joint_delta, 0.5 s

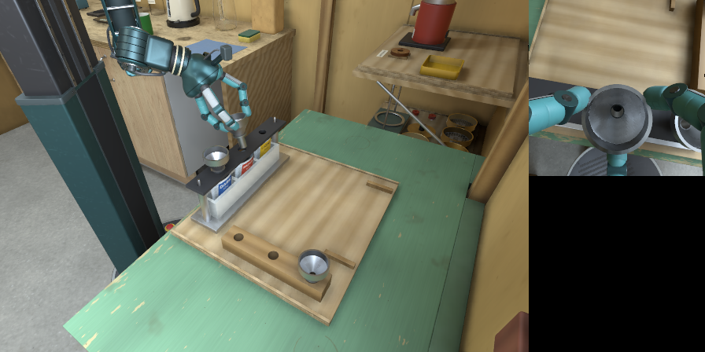R joints 65 -23 139 64 -92 81, 324 -142 204, 57 -23 -79, -69 -65 -31, 50, tips 0 -34 152, 29 17 152, -28 16 151. Torso joints 776. Base. Camera 415 -757 560, -4 76 -64, 100 2 -3

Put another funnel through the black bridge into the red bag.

R521488483510494469485t500512497i484489493m514492495
